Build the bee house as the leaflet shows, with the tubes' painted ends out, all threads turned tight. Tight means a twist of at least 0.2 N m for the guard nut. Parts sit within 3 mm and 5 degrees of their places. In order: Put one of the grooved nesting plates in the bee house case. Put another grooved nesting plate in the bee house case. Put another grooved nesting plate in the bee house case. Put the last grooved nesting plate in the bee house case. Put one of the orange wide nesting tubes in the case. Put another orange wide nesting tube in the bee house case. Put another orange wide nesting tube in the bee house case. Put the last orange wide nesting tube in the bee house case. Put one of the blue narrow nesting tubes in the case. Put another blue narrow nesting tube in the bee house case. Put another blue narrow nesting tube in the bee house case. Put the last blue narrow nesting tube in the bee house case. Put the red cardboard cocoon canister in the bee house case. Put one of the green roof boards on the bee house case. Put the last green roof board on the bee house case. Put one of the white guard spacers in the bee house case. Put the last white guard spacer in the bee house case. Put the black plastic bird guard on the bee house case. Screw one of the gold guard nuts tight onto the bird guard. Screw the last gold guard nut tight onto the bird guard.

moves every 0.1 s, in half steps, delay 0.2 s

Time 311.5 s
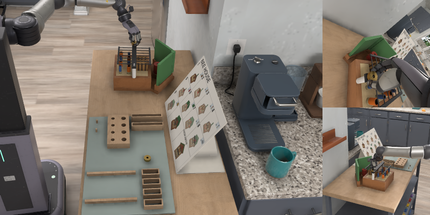C541 R480734643500600501572501430019t512524604i520556605m504555605r492534552e388682641

R499498496500536500500t506526489r500500498
R497498495500536500500
R497498495500534500500t509527490m500488495r500501498
R497498495499534502500
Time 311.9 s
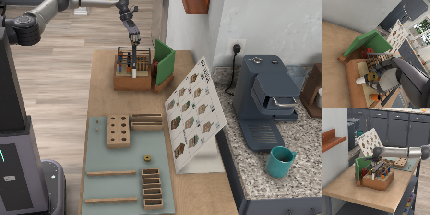C541 R480734643500600501556501417018t508524604i521555605m504555605r492534550e393684640

R495498494501534502500t512527490r500501498
R497498495502528501500
R495498494500522500500t513527489r500501499
R497498495500516500500
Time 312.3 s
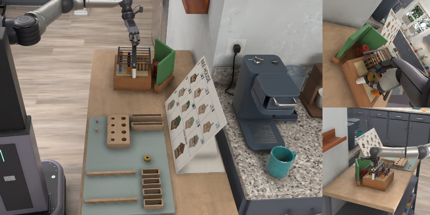C541 R480734643500600501538501407018t507524604i521554605m505555605r492535548e398685638

R497498495500514500500t514527488
R497498495500512500500
R497498495500512500500t515528488
R497498495500512500500
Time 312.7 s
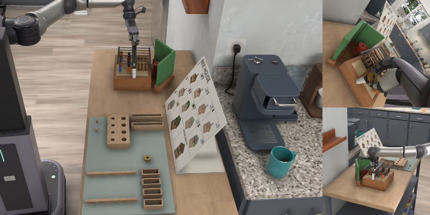C541 R480734643500600501527501404018t507524604i521554605m505555605r492536547e402685637

R497498495502512501500
R497498495500500500500t516528488i496487495m500487494
hold
hold
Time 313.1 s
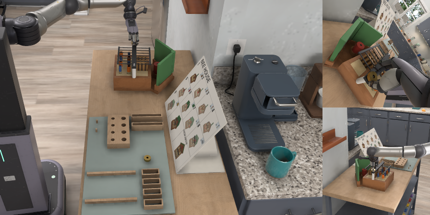C541 R480734643500600501521501402018t508524604i521554605m505555605r492536547e404685636

Rt516528488
hold
Rt512525491i498488496m499489496
R499498496500496500500t506511498i499495499m500495499
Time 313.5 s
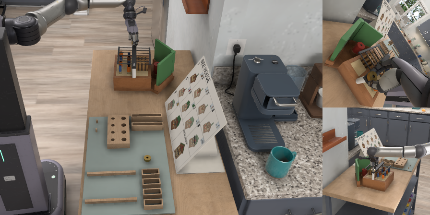C541 R480734643500600500524500403018t509524604i520555605m506555605r492536547e403685636

R499498496500490500500t500499500i500501500m500501500
R497498497500488500500t500498500i500502500m500502500
R497498497500488500500t500498500i500503500m500504500
R497498497500492500500t501497500i500504500m500504500
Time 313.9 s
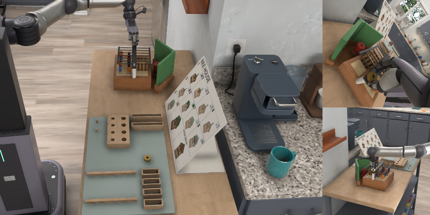C541 R480734643499600500526500403020t508522604i520555605m506555605r492536547e402685637

Rt502490500i500510500m500509500r500499503
Rt504491500i500507500m500507500r500499504
Rt503494500i500505500r500499504
Rr500499505
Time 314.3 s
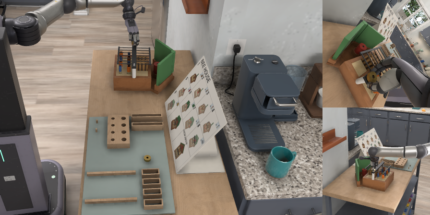C541 R480734643499600500531500405034t509516604i520563605m506563605r492535548e400684637

R497496497t501500500r500499504
R497482497r500499504
R497464495t501502500i500499500m500499500
R498436485502498499500
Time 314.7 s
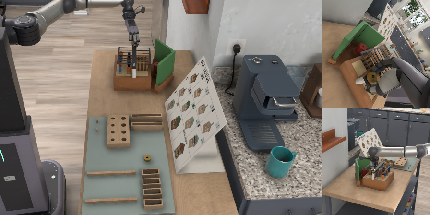C541 R480733643499600500531500405040t512512604i520565605m506566605r492534554e400684637

R501416467
R505424435500496500500e490466499
R509454400500496500500e489480501
R514490377498494499500
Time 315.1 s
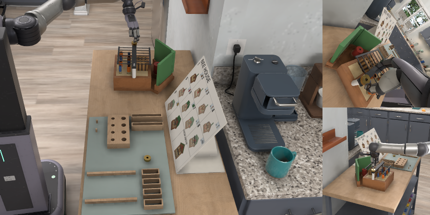C541 R481723640500600501532501405038t512514604i520565605m506565605r492534556e398677638

R514514369
R515526367500496500500
R515530367500496500500
R515532367e533504487
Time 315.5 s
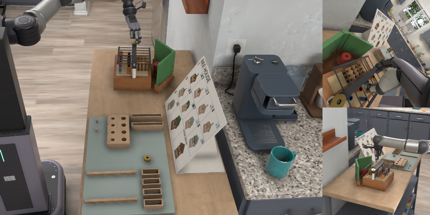C541 R483720623500600501535501406038t512514604i520564605m506565605r492534556e397676638

R513532366498496499500
R513532366
R515532367500496500500
R515530367
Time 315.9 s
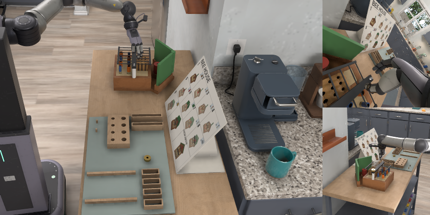C541 R486726600500600501537501407038t512514604i520564605m506565605r492534556e401675636

R514530369501496498500
R514530369499496498500e569498452
R512532368e570502446
R515532367498496499500e573504436
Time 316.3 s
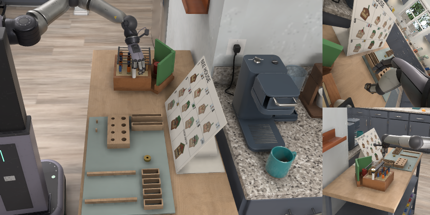C541 R489732575499600501539501408038t512514604i520564605m506565605r492534556e414672628

R515532367e574500426
R515532367500496500500e572504419
R514530369501496498500e569512414
R512532368501496498500
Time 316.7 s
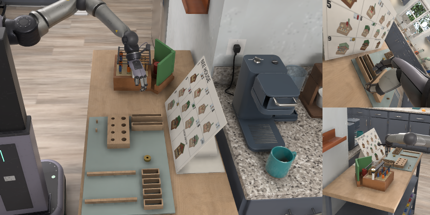C541 R492737555499600500541500409038t512514604i520564605m506565605r492534556e424671620

R514530369501496498500
R513532366
R515532367500496500500
R513532366498496499500
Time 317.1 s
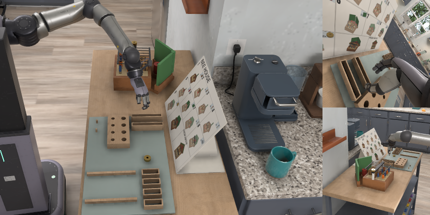C541 R495743529500600501543501410038t512514604i520564605m506565605r492534556e437675600

R514532369499496498500
R514532369499496498500
R514532369501496498500
R512536376501496498500
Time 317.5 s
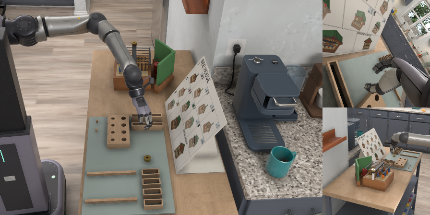C541 R497749509499600500545501411038t512514604i520564605m506565605r492534556e442683586

R511542386501496498500
R508546419
R504546453
R501532484
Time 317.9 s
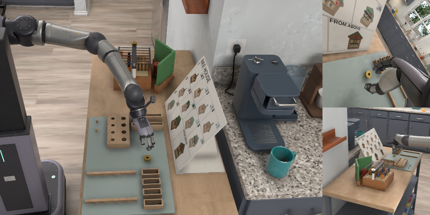C541 R500755488499600500547501412038t512514604i520564605m506565605r492534556e443694565

R499516496
hold
hold
hold
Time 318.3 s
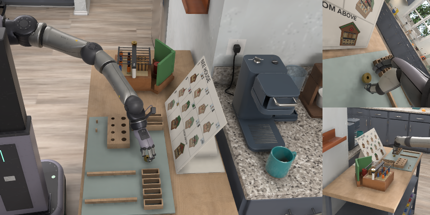C541 R501761482500600500548500412038t512514604i520564605m506565605r492534556e441698556

hold
hold
hold
R496500499
R496500501
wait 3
R496510499500498500500
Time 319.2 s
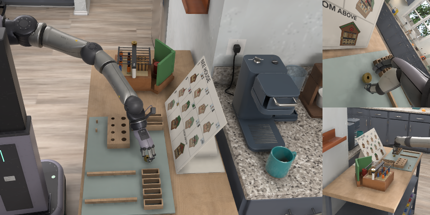C541 R501762482500600500548500412038t512514604i520564605m506565605r492534556e441698556

R498522501t500504500i500496500m500496500
R498530501t500505500i500495500m500495500
R498530501i500495500
Rt500504500i500495500m500495500
R496508499t500504500i500495500m500495500
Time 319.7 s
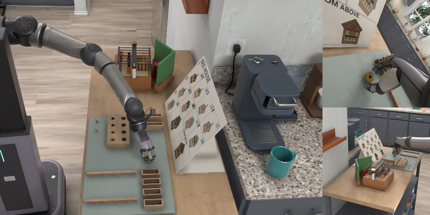C541 R501765482500600500548500412032t513517604i520562605m506562605r492534556e440699556

R496502499t500504500i500495500m500495500
Rt500504500i500495500m500495500
Rt500499500i500501500m500498500
Rt500504499i500498499r500500499
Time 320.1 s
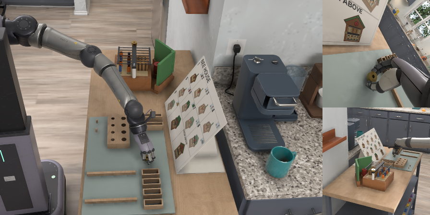C541 R501767482500600500548500413023t513521605i520556605m505556605r492534556e440701555

R496492499t501509498i499496499m500498499r500500498
R496484499t501511497m500497498r500500497
R496478499t501508498
R496478499t501508499i500494499m500496499r500500498
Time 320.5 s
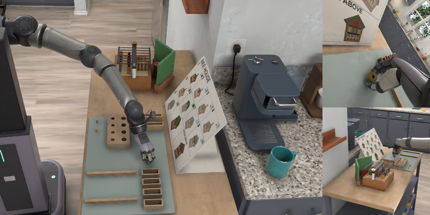C541 R501767482500600500548500412021t513522604i520556605m506555605r492534554e440700555

R496484499r500500498
R496490499t501508498r500500498
R496496499t501509498r500500498
Rr500500498
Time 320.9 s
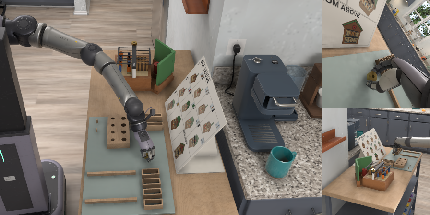C541 R501764482500600500548500412021t513522605i520555606m506555605r492534552e441699556

Rr500500498
R496498501500498500500t501510497i499494498m499496498r500501498
R494494513500492500500
R491486531500486500500r500501499
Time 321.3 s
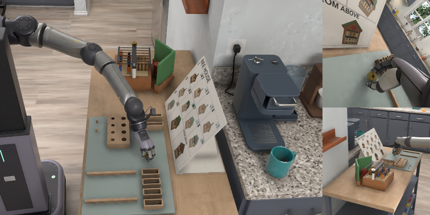C541 R501763482500600500548500413021t513522604i521555606m506555605r492534549e441699556

R487476559501476498500r500501499
R482468580500466500500t501511498
R479464598500460500500i498493498m500496499
R479462606502456501500r500501499
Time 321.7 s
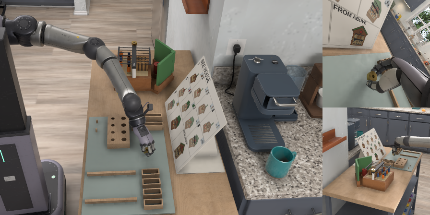C541 R500761489501600500557500418020t513522604i521555605m505554605r492535548e442696562

R478460608502454501500
R480460609502452501500
R480460609502452501500
R480460609502454501500e480454573
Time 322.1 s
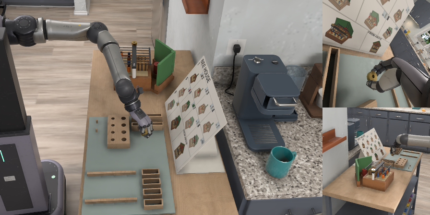C541 R497753510501600500578500438020t513522605i520555605m505554605r492536547e443686584

R478460608501454502500e478452567
R478458608501454502500e472448565
R481458607502454501500
R481458607502454501500
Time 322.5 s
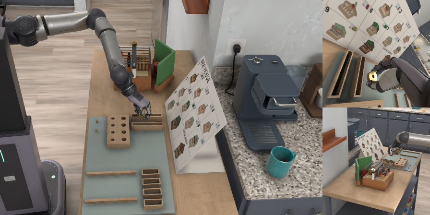C541 R493747529500600501592500462020t513522605i520555605m505554605r492536547e439677597

R481460607502452501500
R480460609501452502500
R480460609501452502500
R480458609502454501500
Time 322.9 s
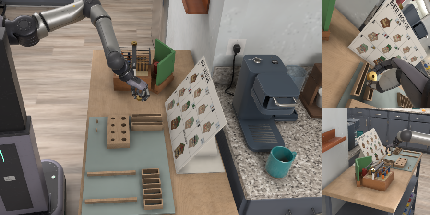C541 R491740546500600501599500485020t513522605i520555605m505554605r492536547e434672605

R480460609502454501500
R480458609502454501500
R481460607501454502500
R481458607502454501500
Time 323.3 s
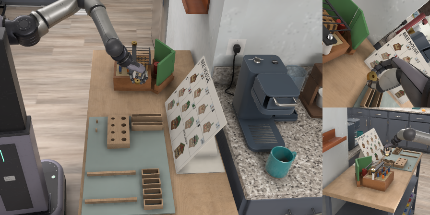C541 R488733565500600501599500513020t513522605i520555605m505554605r492536547e426666615

R481458607502454501500
R481462605502454501500
R483478591500456500500
R486500569500458500500
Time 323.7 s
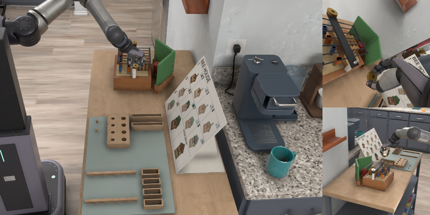C541 R484726587499600501590501543020t513522605i520555605m505554605r492536547e415660623

R492518541502468501500
R494528519501478502500
R497522503
R498512499500496500500
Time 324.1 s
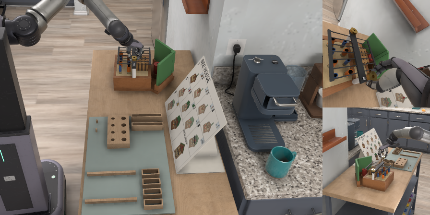C541 R483727596498600501580501560020t513522605i520555605m505554605r492536547e412659625

hold
hold
hold
hold
hold
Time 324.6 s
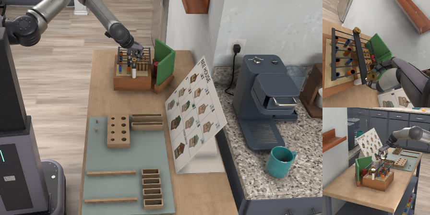C541 R483729597498600500578501563020t513522605i520555605m505554605r492536547e414660624

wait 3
R499498496
Rt500511497
hold
hold
R497500497
R497504497501500498500
R499508496501500496500
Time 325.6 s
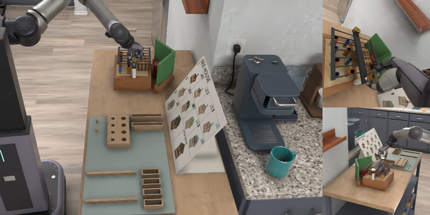C541 R483729596498600501578501562020t512522604i520555605m505554605r492536547e414660624

R499510496
R499512498
R499512498
R499510498
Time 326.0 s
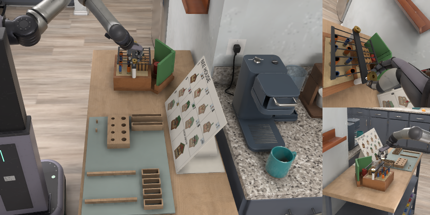C541 R483731596500600501578500562020t512522604i520555605m505554605r492536547e414660624

R499510498
R497508497
R497506497
hold
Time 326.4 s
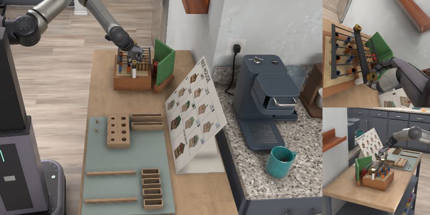C541 R483732596500600501578500562020t512522604i520555605m505554605r492536547e415661624

hold
R499498498
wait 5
R497500497500514500500t502513496i499492497
R494502498498534499500t502516495i499490497m500494498
R494502498498570499500t503517495
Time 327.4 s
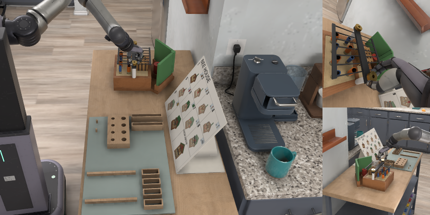C541 R483733596500600501578500562020t512522604i520555605m505554605r492536547e414661624

R494500498498600499500
R494500498500612500500
R494502498499610502500e447474516
R495502496500602500500e468458495
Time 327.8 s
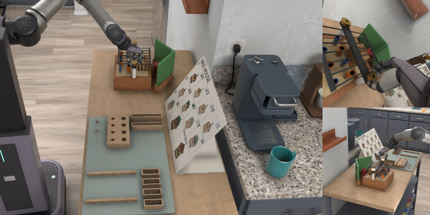C541 R483733596500600500597500524019t511523604i520555605m505554605r492536547e405659630

R498500499501590498500
R498500499499580498500t503515496i498488497m500492497
R500500500498576499500
R498500499500588500500
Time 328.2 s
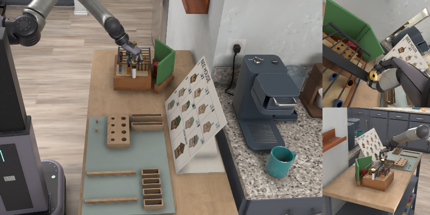C541 R482733596499600501596501471019t512524604i520556605m505555605r492536547e400654630

R499500498500604500500
R497502497500618500500e528632512
R499502498498628501500
R499502498499632502500t505516495m500493497
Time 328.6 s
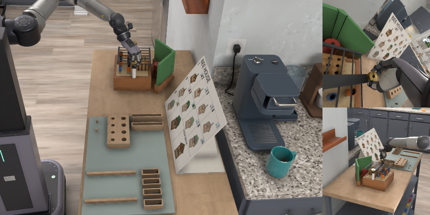C541 R482733596500600501563501423019t511523604i520555606m505554605r492536547e397678638

R499500498500632500500
R497500497500612500500e585518452
R497500497499582502500t505515496i498491497m500494498
R497500497499528502500t502507499i499496499m500497499
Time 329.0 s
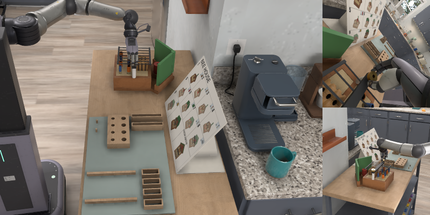C541 R482733596500600501501501400019t511523604i520555606m505554605r492536547e406685635

R499500498502472501500t499500500i500501500m500501500
R499500498502420501500t499499500i500502500m500502500e446498534
R499500498502386501500t500498500i500503500m500504500
R499500498500368500500t500497500i500504500m500504500e422472537
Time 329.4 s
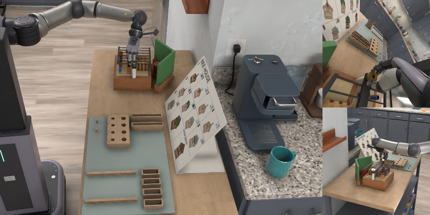C541 R482733596500600500479500402021t511521605i520556606m505555605r492536547e409686633

R496498499500362500500t500494500i500506500m500506500r500499503
R497496497498372499500t501495500i500505500m500505500r500498505
R497496497499388498500t501497500r500498506e484386485
R499498496499402498500t501500500r500499505
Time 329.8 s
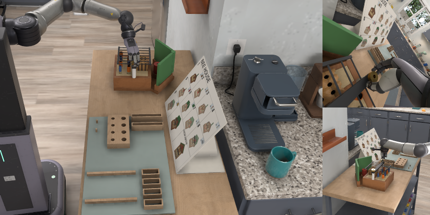C541 R483733597499600501544501410029t511518605i520560606m505559605r492536547e399681638

R499498496499412498500r500500504e532362434
R497498495498422499500e542376421
R494500492498428499500e537432444
R495500494498428499500t500502500i500498500m500499500e530490478
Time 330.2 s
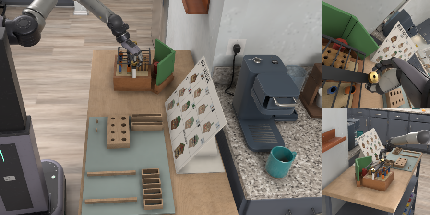C541 R483733597500600501589501454034t512516605i520563606m505563605r492534554e398658632

R497500497498412499500t500506500i500494500m500496500
R500498500501390498500
R501498498501382498500t500505500i500494500m500496500
R502498494502390499500t500505500i500494500m500495500
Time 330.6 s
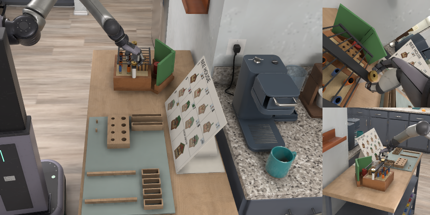C541 R482733596499600500600501497031t512518605i520561606m505562605r492534555e403650626

R499498496501432498500t501500500i500494500
R497498497500484500500i500499499m500495500
R496500499500542500500t500500499m500495500
R494500498500588500500t500502499i499497499m501500500
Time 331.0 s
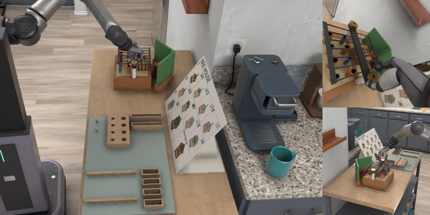C541 R483733596500600500582500557022t513521605i520556606m505556605r492534555e413652620

R494498498500606500500t500509498i499493499m500498499
R494498498500602500500t502516496i499490498m500494497r500500497
R495500496500592500500t502519495i499489497m499490496
R497500495500574500500t502516495i498489497m499489495e482482499
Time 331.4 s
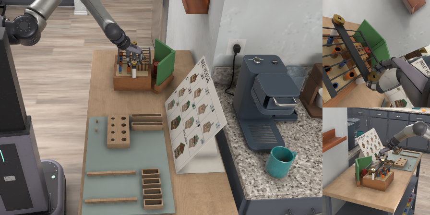C541 R482733597500600500598500522022t512521604i520556606m506556606r492534555e407651624

R498498493501554498500t502515496r500500498e493488496
R499498496499536498500r500500498
R497498495499526498500r500500498
R497498495498524499500m500490496r500500498
